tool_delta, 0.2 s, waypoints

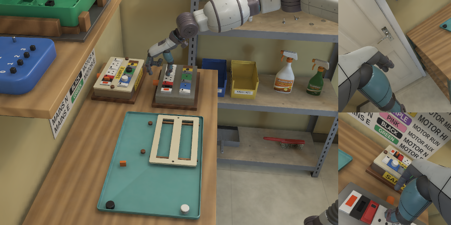R -40 850 1341, 0 100 0, -99 0 11, 35, tips 22 20 153, 22 97 155, 9 54 92. L 147 663 210, 0 100 0, 99 0 -12, 119, tips 21 14 152, 30 -130 154, 6 -130 154. Base. Camera 953, 0 63 78, 100 -1 0

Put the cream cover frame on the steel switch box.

R501499490500500500501t500500500i499500500m499500500 L500501500
